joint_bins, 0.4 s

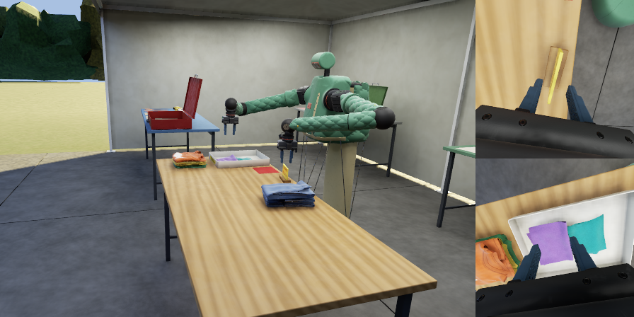R joints 71 36 -70 107 -105 101 157, 752 -94 190, 3 0 -100, -100 2 -3, 51. L joints 73 81 -86 126 79 -81 -57, 568 446 119, 1 0 -100, -98 22 -1, 42. Torso joints 679. Base. Camera 1480 2219 644, -31 -91 -25, -95 32 3

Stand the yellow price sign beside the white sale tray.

128 128 128 128 128 128 128 118 123 127 126 126 123 133 129 97 128 128 128 128
